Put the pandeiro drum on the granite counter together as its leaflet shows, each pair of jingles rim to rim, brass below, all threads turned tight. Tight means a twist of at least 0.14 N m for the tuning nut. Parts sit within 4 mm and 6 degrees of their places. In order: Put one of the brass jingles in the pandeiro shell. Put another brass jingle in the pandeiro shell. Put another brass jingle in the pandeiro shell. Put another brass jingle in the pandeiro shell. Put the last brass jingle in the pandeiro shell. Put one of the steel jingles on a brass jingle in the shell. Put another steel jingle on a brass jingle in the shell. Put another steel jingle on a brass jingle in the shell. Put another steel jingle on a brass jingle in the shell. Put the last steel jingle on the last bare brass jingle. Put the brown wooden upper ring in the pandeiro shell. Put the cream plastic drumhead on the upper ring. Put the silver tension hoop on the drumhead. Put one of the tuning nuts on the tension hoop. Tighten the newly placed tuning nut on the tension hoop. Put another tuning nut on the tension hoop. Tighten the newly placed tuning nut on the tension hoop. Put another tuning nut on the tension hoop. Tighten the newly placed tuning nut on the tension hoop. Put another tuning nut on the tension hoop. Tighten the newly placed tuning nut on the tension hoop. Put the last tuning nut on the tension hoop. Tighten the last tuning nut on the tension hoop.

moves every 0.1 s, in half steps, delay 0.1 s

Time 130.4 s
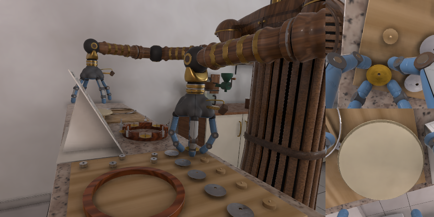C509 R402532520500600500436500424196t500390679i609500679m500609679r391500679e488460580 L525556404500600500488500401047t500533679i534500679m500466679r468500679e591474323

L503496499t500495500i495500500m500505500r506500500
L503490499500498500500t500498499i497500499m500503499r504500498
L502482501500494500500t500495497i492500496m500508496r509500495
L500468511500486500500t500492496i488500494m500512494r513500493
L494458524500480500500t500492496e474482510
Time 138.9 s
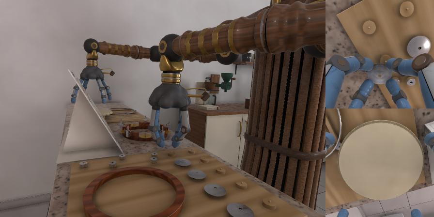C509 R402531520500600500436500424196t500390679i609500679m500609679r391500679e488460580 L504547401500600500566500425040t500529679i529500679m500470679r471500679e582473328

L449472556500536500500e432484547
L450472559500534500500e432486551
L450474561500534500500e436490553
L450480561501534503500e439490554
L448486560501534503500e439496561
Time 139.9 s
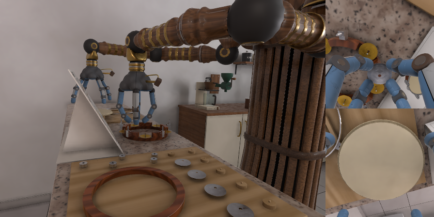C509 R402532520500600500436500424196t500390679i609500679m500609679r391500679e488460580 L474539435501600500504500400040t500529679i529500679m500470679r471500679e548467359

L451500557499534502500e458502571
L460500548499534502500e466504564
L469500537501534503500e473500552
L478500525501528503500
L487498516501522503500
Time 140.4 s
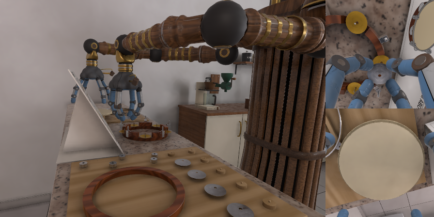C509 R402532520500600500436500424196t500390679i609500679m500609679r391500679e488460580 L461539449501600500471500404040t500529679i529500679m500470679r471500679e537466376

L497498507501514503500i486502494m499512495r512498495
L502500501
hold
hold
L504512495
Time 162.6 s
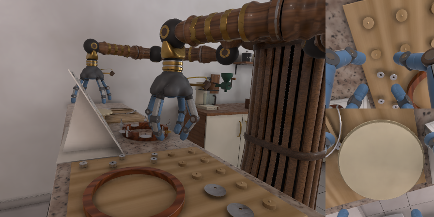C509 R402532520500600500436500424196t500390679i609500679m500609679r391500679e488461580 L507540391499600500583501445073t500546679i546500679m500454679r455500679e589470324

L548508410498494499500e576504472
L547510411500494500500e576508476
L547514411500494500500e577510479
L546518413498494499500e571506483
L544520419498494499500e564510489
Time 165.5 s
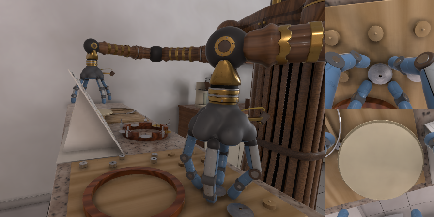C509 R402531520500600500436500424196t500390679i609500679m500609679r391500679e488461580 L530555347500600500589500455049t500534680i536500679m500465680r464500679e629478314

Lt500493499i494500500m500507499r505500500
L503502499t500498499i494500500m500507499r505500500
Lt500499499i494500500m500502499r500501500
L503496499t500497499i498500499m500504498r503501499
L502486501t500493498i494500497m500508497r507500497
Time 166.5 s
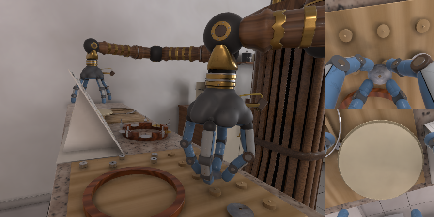C509 R402531520500600500436500424196t500390679i609500679m500609679r391500679e488460580 L528547353499600500587500451040t500528679i528500679m500469680r469499679e626473313

L480470592500512500500e426488514
L478474595500512500500e420492518
L479480598500512500500e422494519
L479486598503514499500e417496525
L477490597503514499500
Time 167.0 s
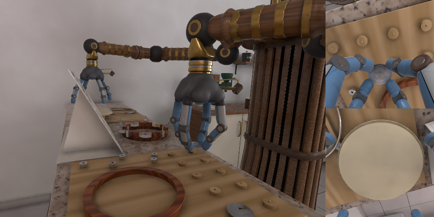C509 R402532520500600500436500424196t500390679i609500679m500609679r391500679e488461580 L522540378500600499581500441040t500528679i528500679m500469680r470499679e607470317

L477494597500512500500
L479496598500512500500
L479498598502512501500e418506543
L479500598502512501500e418502547
L480500596502512501500e421502551
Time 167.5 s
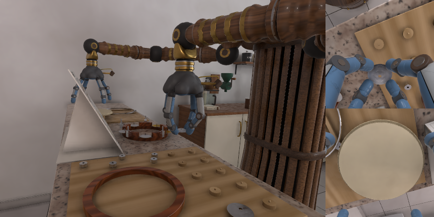C509 R402532520500600500436500424196t500390679i609500679m500609679r391500679e488461580 L515539406500600499573499432040t500528679i528500679m500469680r470499679e583470327

L480500596502512501500e424506554
L479500598502512501500e424506561
L479502598502512501500e426504564
L479500593501512503500
L481500588501514503500i489499495r513502494
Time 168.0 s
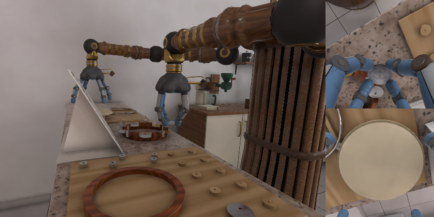C509 R402532520500600500436500424196t500390679i609500679m500609679r391500679e488461580 L509539434501600500564499424040t500528679i528500679m500469680r470499679e561470344

L485500574502514501500
L489500561502512501500
L492500543501508503500
L498500525501508503500e483498523
L500498511
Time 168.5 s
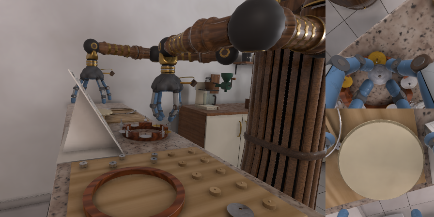C509 R402532520500600500436500424196t500390679i609500679m500609679r391500679e488460580 L504540453500600500555500417040t500528679i528500679m500469680r470499679e548471359

hold
hold
hold
hold
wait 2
L503498497
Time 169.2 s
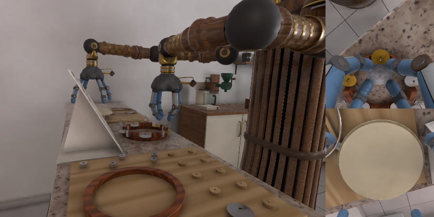C509 R402532520500600500436500424196t500390679i609500679m500609679r391500679e488460580 L504540455500600500554500416040t500528679i528500679m500469680r470499679e547470360

hold
hold
hold
L508512497
L511526496
L508536497
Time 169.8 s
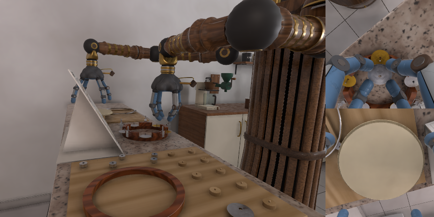C509 R402532520500600500436500423196t500390679i609500679m500609679r391500679e488460580 L504541454500600500554500416040t500528679i528500679m500469680r470499679e548471359

L505540498
L504536500
L504526500500500500500e498508506
L503518499e498506504
L503512499e498508506
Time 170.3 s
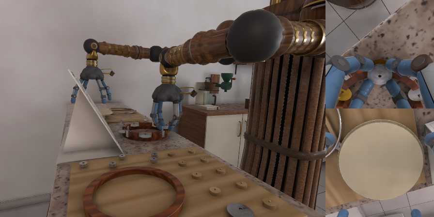C509 R402532520500600500436500424196t500390679i609500679m500609679r391500679e488461580 L505551454500600500554500416040t500528679i528500679m500469680r470499679e548476359

L503510499
L503508499
L503508499
L503506499
L503504499
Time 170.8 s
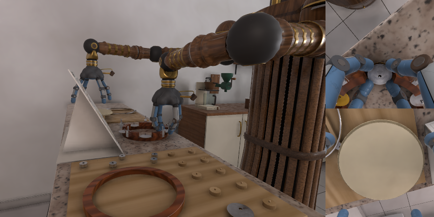C509 R402532520500600500436500424196t500390679i609500679m500609679r391500679e488461580 L505554454500600500554500416040t500528679i528500679m500469680r470499679e549478359

hold
hold
hold
L503500499t500495498i495500498m500508497r507501497
Lt500501500i499500500m500501500r501500500
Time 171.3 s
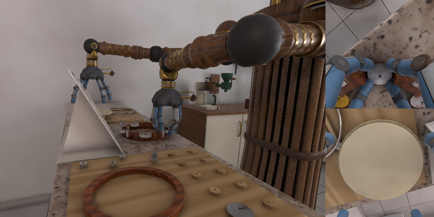C509 R402532520500600500436500424196t500390679i609500679m500609679r391500679e488461580 L505555454500600500554500416039t500528679i528500679m500469680r470499679e549478359

L503496499i501500500m500499500r499500500
L503490499t500501500i501500500m500498500r498500500
L503482499t500502499i502500499m500498499r498500499
L503470499t500503499i503500499m500497499r498500499
L505454493500496500500t500509500i508500500m500493500r492500500
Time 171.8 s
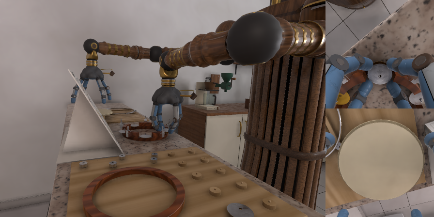C509 R402532520500600500436500424196t500390679i609500679m500609679r391500679e488461580 L505552454500600500554500416045t500531679i530500679m500467680r467499679e549477359

L508444482500494500500t500513500i513500500m500488500r487501500
L515454450500490500500t500512500i513500500m500489499e528476460
L522470418500488500500i509500500m500493499e548478440
L528482401500488500500e564490428
L530490395501486498500e573498427
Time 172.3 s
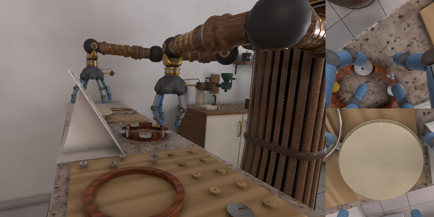C509 R402532520500600500436500423196t500390679i609500679m500609679r391500679e488460580 L509541440499600500560501420071t500545679i545500679m500455679r454500679e555471350

L528494396501486498500e575496432
L529496399498488499500
L529496399498488499500
L527496398498486499500
L528498396498486499500e582496453
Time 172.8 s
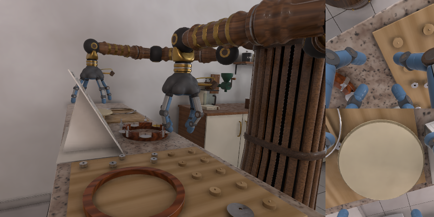C509 R402532520500600500436500424196t500390679i609500679m500609679r391500679e488461580 L516540412499600500570501429072t500546679i545500679m500454679r454500679e578470330

L529498397500486500500e584496458
L529498397500486500500e584496462
L529500397498488499500e582498468
L529500397498488499500e579496473
L529500399500486500500
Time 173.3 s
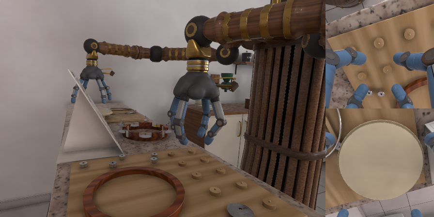C509 R402531520500600500436500423196t500390679i609500679m500609679r391500679e488461580 L523539383499600500579501438072t500546679i545500679m500454679r454500679e603470318

L527504398500486500500
L527506398498486499500
L529510399498486499500e563500490
L528514401498486499500e558496492
L527518403498486499500e550502496
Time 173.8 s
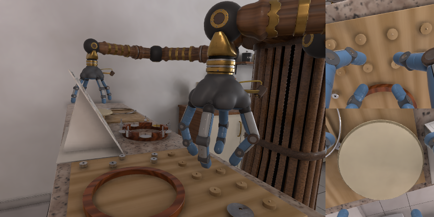C509 R402531520500600500436500423196t500390679i609500679m500609679r391500679e488461580 L531542354500600501586500449072t500546679i545500679m500454679r454500679e625470313

L526520409498488499500
L523518423499488502500
L518514438499486502500
L512510457498488499500
L509506475498492499500
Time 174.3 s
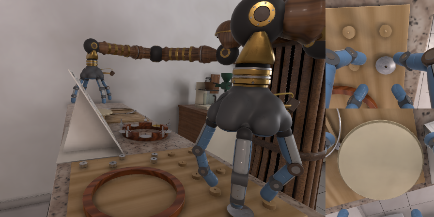C509 R402531520500600500436500423196t500390679i609500679m500609679r391500679e488461580 L537547332500600501592501461072t500546679i545500679m500454679r454500679e639473313

L505502489
hold
hold
hold
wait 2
L500500504e489494500
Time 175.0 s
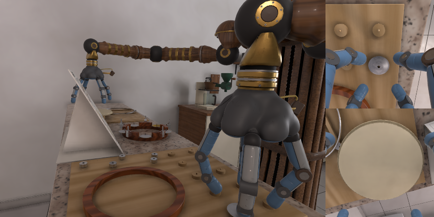C509 R402531520500600500436500423196t500390679i609500679m500609679r391500679e488461580 L537547330500600500593500463072t500546679i545500679m500454679r454500679e641474313

hold
L501498503
hold
hold
L502510501t500497500i498500500m500502500r503500500
L502522501t500495500i496500500m500504500r505500500
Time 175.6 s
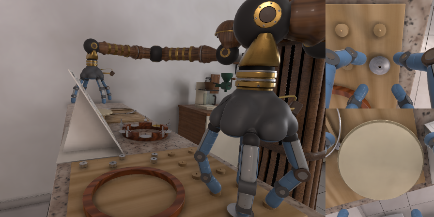C509 R402531520500600500436500424196t500390679i609500679m500609679r391500679e488461580 L537548330500600500593500463072t500546679i545500679m500454679r454500679e640473313

L502528501t500495500i496500500m500504500
L502526501t500495500i496500500m500504500r505500500
L502520501t500495500i496500500m500504500r505500500
L502514501t500495500i496500500m500504500r505500500
L501508503t500495500i496500500m500504500r505500500
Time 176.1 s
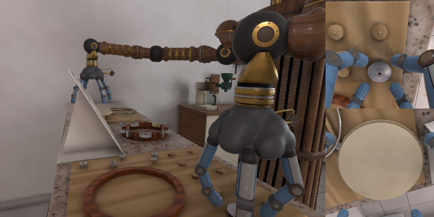C509 R402531520500600500436500424196t500390679i609500679m500609679r391500679e488461580 L537554330500600500593500463060t500539679i540500679m500459679r460500679e640477313

Lt500495500i495500500m500504500r505500500
Lt500495500m500504500r505500500
L502500501t500495500i495500500m500504500r505500500
Lt500495500i495500500m500504500r506500500
Lt500495500i495500500m500505500r506500500
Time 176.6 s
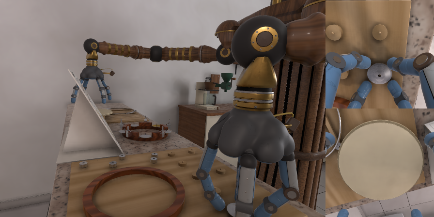C509 R402531520500600500436500424196t500390679i609500679m500609679r391500679e488461580 L537556330500600500593500463047t500531679i534500679m500465679r466500679e640477313

L503492503t500500499i495500500m500505500r506500499
L502482505t500501499i500500499m500505500r507500499
L499466513500502500500t500496498i497500498m500502498r504500498
L495456526500506500500t500492498i492500497m501506497r507500497e479474498
L486456553500512500500t500488496i487500495m501509495r511500495e464472497
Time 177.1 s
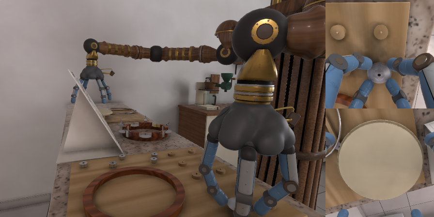C509 R402531520500600500436500424196t500390679i609500679m500609679r391500679e488461580 L537552332500600500593500462042t500530679i532500679m500469679r471500680e640476313

L477462577500516500500i487500495m501511495r512501495e452482499
L474468591500516500500m501512495e440492502
L473470597500516500500e430488505
L473476602500518500500r511502495e422488508
L472480604501518498500e416494512
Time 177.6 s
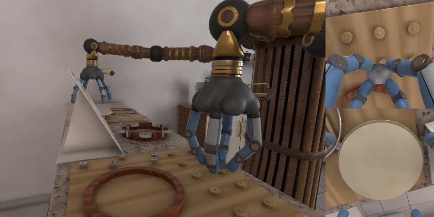C509 R402532520500600500436500424196t500390679i609500679m500609679r391500679e488461580 L530542352500600499586500450039t500528679i530500679m500469678r471499679e627470313

L472486605503518499500e417500514
L472492605502518501500e415506520
L472496604502518501500e410504526
L472498604502518501500e408504532
L472500604500516500500e409508534
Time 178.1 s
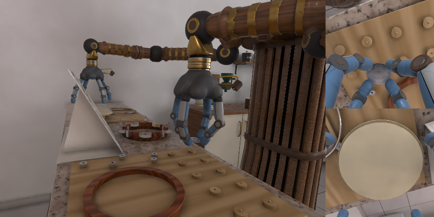C509 R402531520500600500436500424196t500390679i609500679m500609679r391500679e488461580 L522539382500600500576500435039t500528679i530500679m500469678r471499679e604469318

L472498604500516500500e406504542
L471498603502518501500e408502547
L471500603502518501500t500491496r511503495e410506552
L473498602502518501500e415506555
L473498602502518501500e417506560
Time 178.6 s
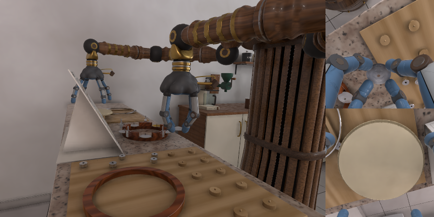C509 R402532520500600500436500424196t500390679i609500679m500609679r391500679e488461580 L513539411500600499564499424039t500528679i530500679m500469678r471499679e578469330

L472500604502518501500e419506565
L472500604501516503500e421504572
L473498602501516503500e427502573
L473500602502518501500e432504577
L473498602502518501500e432502586
